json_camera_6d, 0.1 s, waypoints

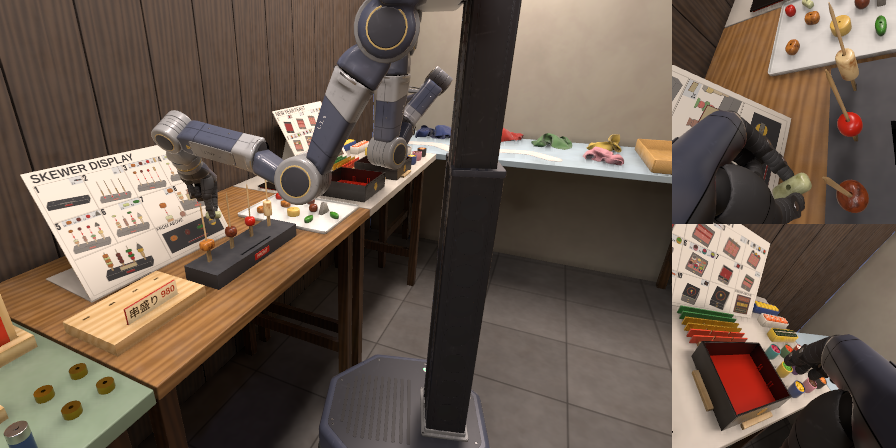R 256 -364 1480, -8 74 67, -25 -67 70, 96, tips 15 -12 123, 21 106 124, 4 106 125, -13 107 122, -28 104 102. L -308 -32 1024, 12 95 30, 8 29 -95, 5, tips 16 -32 124, 16 -59 125, 7 -45 63, -11 -43 56, -22 -42 51. Base. Camera 497, -1 -92 -39
{"right": {"position": [0.256, -0.364, 1.480], "rotation": [-0.964, 0.109, -0.241, -0.251, -0.667, 0.702], "gripper": 0.096, "thumb": [0.015, -0.012, 0.123], "index": [0.021, 0.106, 0.124], "middle": [0.004, 0.106, 0.125], "ring": [-0.013, 0.107, 0.122], "little": [-0.028, 0.104, 0.102]}, "left": {"position": [-0.308, -0.032, 1.024], "rotation": [0.990, -0.135, 0.037, 0.076, 0.291, -0.954], "gripper": 0.005, "thumb": [0.016, -0.032, 0.124], "index": [0.016, -0.059, 0.125], "middle": [0.007, -0.045, 0.063], "ring": [-0.011, -0.043, 0.056], "little": [-0.022, -0.042, 0.051]}, "base": [0.000, 0.000, 0.000]}

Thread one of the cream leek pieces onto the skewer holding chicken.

{"right": {"position": [0.257, -0.364, 1.481], "rotation": [-0.962, 0.113, -0.247, -0.258, -0.665, 0.700], "gripper": 0.096, "thumb": [0.015, -0.012, 0.123], "index": [0.021, 0.106, 0.124], "middle": [0.004, 0.106, 0.125], "ring": [-0.013, 0.107, 0.122], "little": [-0.028, 0.104, 0.102]}, "left": {"position": [-0.311, -0.057, 0.989], "rotation": [0.927, -0.241, 0.289, 0.349, 0.266, -0.898], "gripper": 0.000, "thumb": [0.017, -0.043, 0.121], "index": [0.018, -0.050, 0.123], "middle": [0.007, -0.045, 0.063], "ring": [-0.010, -0.042, 0.056], "little": [-0.021, -0.041, 0.051]}, "base": [0.000, 0.000, -0.001]}
